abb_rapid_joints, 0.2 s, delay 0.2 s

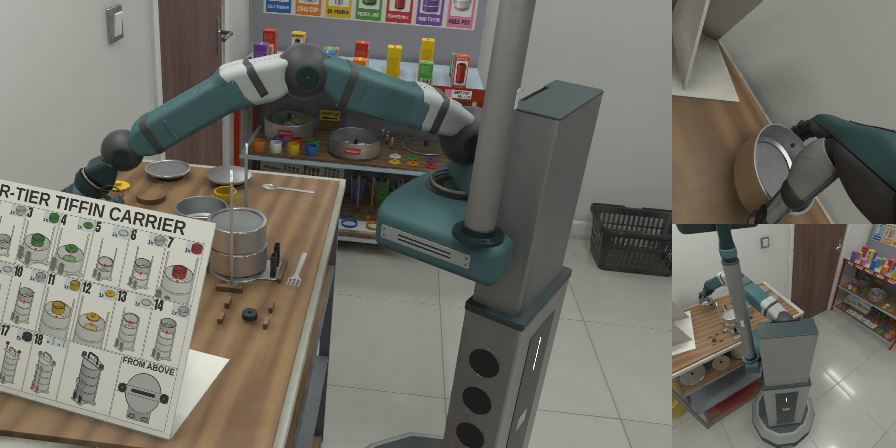R joints -44 64 58 17 -7, 610 545 951, 11 1 -99, 65 75 9, 96, tips 16 -16 120, 21 111 120, 4 105 125. Torso joints 700. Base. Camera -460 1215 1620, 50 -74 -45, -81 -58 6
MoveAbsJ [-43.9,63.5,57.6,16.7,-6.6], vmax, fine, tool0;
g_MoveTo 96.0;
Set_thumb [15.9,-15.6,120.0];
Set_index [21.0,111.1,120.3];
Set_middle [3.6,104.9,125.3];
Set_torso [700.5];
Set_base [0.0,0.0,0.0];

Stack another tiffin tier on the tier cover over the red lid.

MoveAbsJ [-43.9,47.1,78.3,13.8,-4.6], vmax, fine, tool0;
g_MoveTo 93.9;
Set_thumb [14.4,-11.9,121.0];
Set_index [20.3,102.9,123.1];
Set_middle [4.2,96.3,126.2];
